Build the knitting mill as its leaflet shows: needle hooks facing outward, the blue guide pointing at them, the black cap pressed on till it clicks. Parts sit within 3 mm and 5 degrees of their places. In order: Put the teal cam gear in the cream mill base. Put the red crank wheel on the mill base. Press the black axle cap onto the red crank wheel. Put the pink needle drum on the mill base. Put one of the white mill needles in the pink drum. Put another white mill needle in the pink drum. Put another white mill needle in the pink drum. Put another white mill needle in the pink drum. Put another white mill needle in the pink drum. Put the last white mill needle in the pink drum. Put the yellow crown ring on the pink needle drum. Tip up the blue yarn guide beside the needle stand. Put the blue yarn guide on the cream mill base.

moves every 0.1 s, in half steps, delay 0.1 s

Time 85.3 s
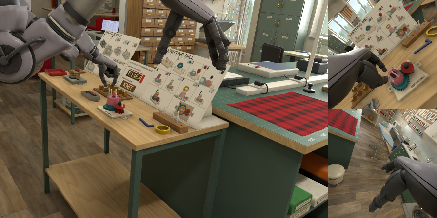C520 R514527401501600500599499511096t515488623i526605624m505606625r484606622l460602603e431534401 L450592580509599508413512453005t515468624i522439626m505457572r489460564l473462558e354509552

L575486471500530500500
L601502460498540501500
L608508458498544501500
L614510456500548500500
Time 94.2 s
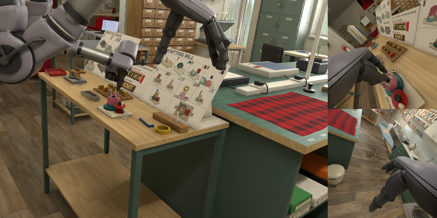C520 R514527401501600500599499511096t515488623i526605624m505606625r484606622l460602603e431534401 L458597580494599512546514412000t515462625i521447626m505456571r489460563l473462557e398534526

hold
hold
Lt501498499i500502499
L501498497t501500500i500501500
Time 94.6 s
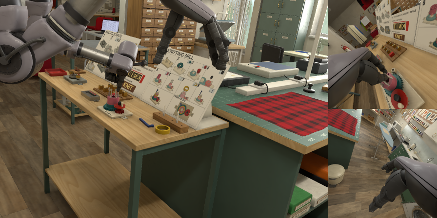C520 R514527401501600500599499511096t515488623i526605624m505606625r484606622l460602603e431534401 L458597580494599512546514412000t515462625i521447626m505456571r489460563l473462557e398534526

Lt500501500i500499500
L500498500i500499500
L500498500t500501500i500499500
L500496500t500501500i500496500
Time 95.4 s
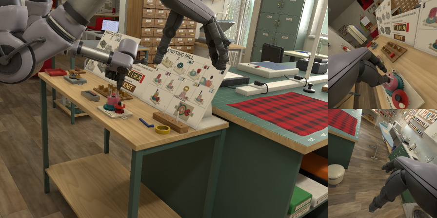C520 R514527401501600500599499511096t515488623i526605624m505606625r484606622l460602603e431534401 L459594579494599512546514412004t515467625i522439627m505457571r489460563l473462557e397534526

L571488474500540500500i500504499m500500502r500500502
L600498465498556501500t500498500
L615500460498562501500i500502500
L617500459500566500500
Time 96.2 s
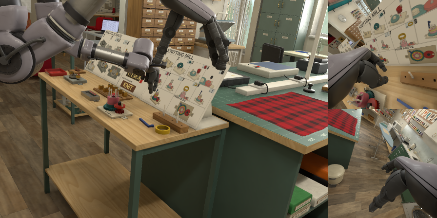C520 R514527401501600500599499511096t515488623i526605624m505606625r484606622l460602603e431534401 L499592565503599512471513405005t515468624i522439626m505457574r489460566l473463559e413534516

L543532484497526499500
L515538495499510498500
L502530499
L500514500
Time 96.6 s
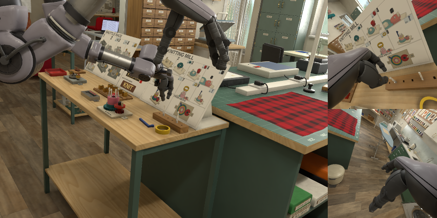C520 R514527401501600500599499511096t515488623i526605624m505606625r484606622l460602603e431534401 L510598561505599511451512414005t515468624i522439626m505457574r489460566l473463559e419534516

L500506500
hold
hold
hold
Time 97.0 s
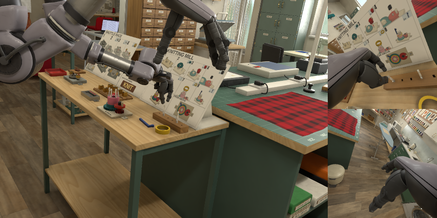C520 R514527401501600500599499511096t515488623i526605624m505606625r484606622l460602603e431534401 L510600561506599511451512414005t515468624i522439626m505457574r489460566l473463559e419533516

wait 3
L501514502
L501526502
L500526500
L500518500
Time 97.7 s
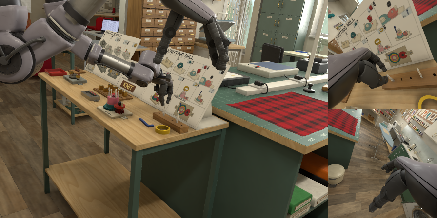C520 R514527401501600500599499511096t515488623i526605624m505606625r484606622l460602603e431534401 L511603562506599511451512414005t515468624i522439626m505457574r489460566l473463559e420533517

L500510500
hold
hold
Lt500499500i500503500
Lt500496500i499506500
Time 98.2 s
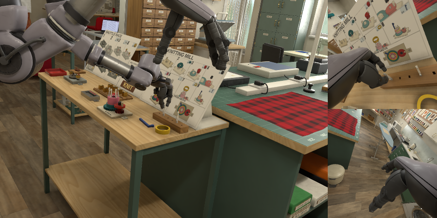C520 R514527401501600500599499511096t515488623i526605624m505606625r484606622l460602603e431534401 L510606562506599511451512414005t515468624i522439626m505457574r489460566l473463559e421533517

hold
Lt500496500i499506499
Lt500496500i499506499
Lt500496500
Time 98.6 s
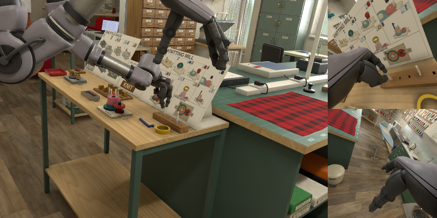C520 R514527401501600500599499511096t515488623i526605624m505606625r484606622l460602603e431534401 L510606562506599511451512414000t515464624i521445626m505457574r489460566l473463559e421533517

Lt501498499i500503499m500500499r500500499l500500499
Lm500500498r500500498
Lm500500497r500500497l500499498
Li500502499
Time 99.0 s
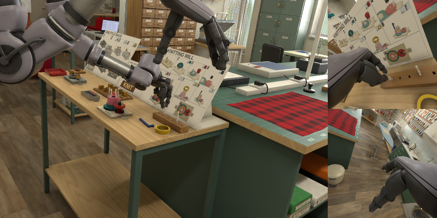C520 R514527401501600500599499511096t515488623i526605624m505606625r484606622l460602603e431534401 L510606562506599511451512414000t515464624i521447626m505457573r489460565l473463559e421533517

hold
hold
L500484500
L500470500
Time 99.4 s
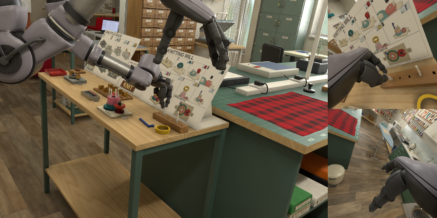C520 R514527401501600500599499511096t515488623i526605624m505606625r484606622l460602603e431534401 L510605562506599511451512414000t515464624i521447625m505457571r489460563l473462557e421533517

L502464499
L500462500
L500452500
L501438502
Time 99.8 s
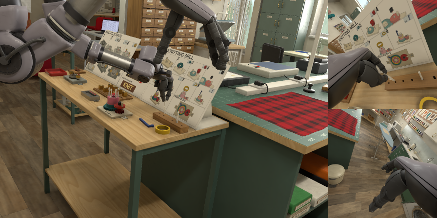C520 R514527401501600500599499511096t515488623i526605624m505606625r484606622l460602603e431534401 L511597561506599511451512414000t515464624i521447625m505457571r489460563l473462557e419534516

L501412502
L499390503
L495380504501500502500
L486388510500506506500
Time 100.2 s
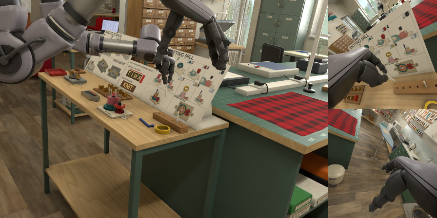C520 R514527401501600500599499511096t515488623i526605624m505606625r484606622l460602603e431534401 L510576562506599511450512414000t515464624i521447625m505457571r489460563l473462557e416534515

L455444531496528520500
L422504551492550534500
L401538560489564539500
L402542555484572536500
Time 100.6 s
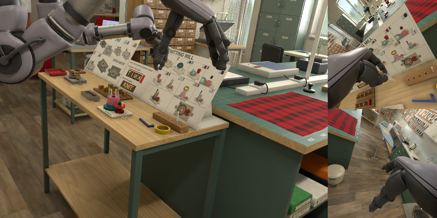C520 R514527401501600500599499511096t515488623i526605624m505606625r484606622l460602603e431534401 L498568569492599507429499430000t515464624i521447625m505457571r489460563l473462557e409534525

L408538547481578533500
L418528540479580527500
L427520533477582520500
L432514531475584514500
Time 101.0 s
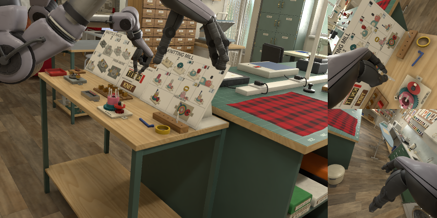C520 R514527401501600500599499511096t515488623i526605624m505606625r484606622l460602603e431534400 L478575578472596506405473483000t515464624i521447625m505457571r489460563l473462557e390523556

L439510527473582508500
L450506522472580504500
L455500518472582498500
L461494516472582492500
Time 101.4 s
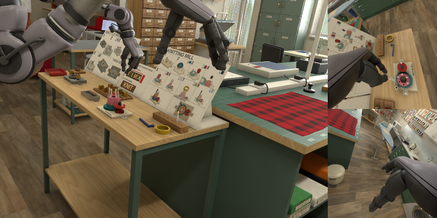C520 R514527401501600500599499511096t515488623i526605624m505606625r484606622l460602603e431534401 L465577583470595506417471547000t515464624i521447625m505457571r489460563l473462557e384502580

L467492514473582487500
L474488510472580484500
L480484504470578478500
L484482501471574473500
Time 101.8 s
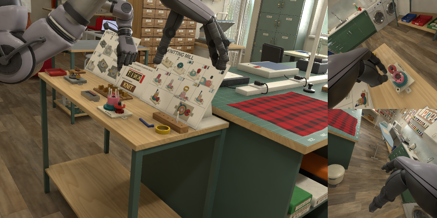C520 R514527401501600500599499511096t515488623i526605624m505606625r484606622l460602603e431534401 L459575585484599501459493591000t515464624i521447625m505457571r489460563l473462557e388493587

L487498498476562476500t499497499m500500499r500499499l500500499
L491520499481546481500
L497542499491524490500
L500556500497508497500
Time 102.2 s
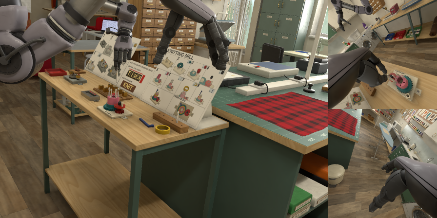C520 R514527401501600500599499511096t515488623i526605624m505606625r484606622l460602603e431534401 L457576584500599488500512599000t514463624i521446625m505457570r489459562l473462557e394497585

L499556498
L499548498501500502500t502498500
L500530500
L501516502
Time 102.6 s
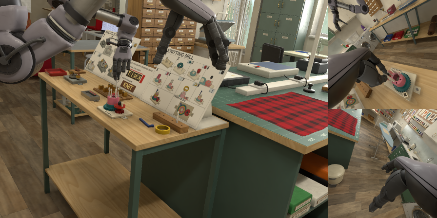C520 R514527401501600500599499511096t515488623i526605624m505606625r484606622l460602603e431534401 L457587584500599486502514599000t514463624i521446625m505457570r489459562l473462556e399507578

hold
hold
L500500500
hold
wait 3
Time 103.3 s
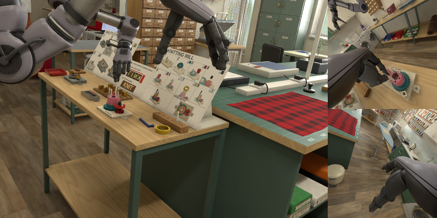C520 R514527401501600500599499511096t515488623i526605624m505606625r484606622l460602603e431534401 L457588584500599487502513599000t515464624i521446625m505457570r489459562l473462556e400509577

L499502498505502496500
L499504496508504493500
L497506497
L500508500
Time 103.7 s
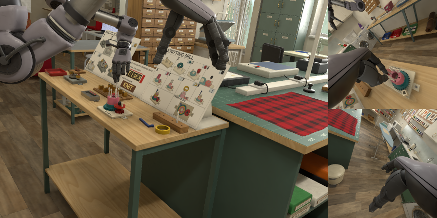C520 R514527401501600500599499511096t515488623i526605624m505606625r484606622l460602603e431534401 L457589583502600491504509600000t515464624i521446625m505457570r489459562l473462556e398508577

L502508499
L500508500
hold
L500502500
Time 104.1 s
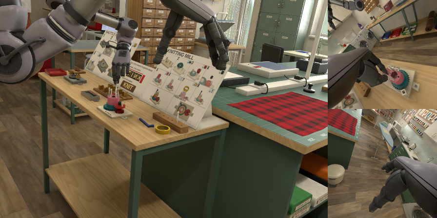C520 R514527401501600500599499511096t515488623i526605624m505606625r484606622l460602603e431534401 L457591584502600491504509600000t515464624i521446625m505457570r489459562l473462556e399509576

hold
hold
L499506498
L499514498
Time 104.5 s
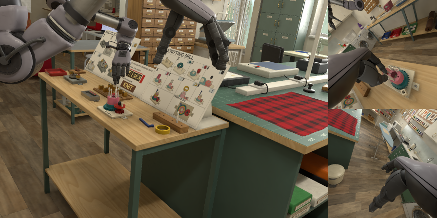C520 R514527401501600500599499511096t515488623i526605624m505606625r484606622l460602603e431534401 L457591584502600491504509600000t515464624i521446625m505457570r489459562l473462556e399510576

L500520500
L501524502
L500522500
L499518498
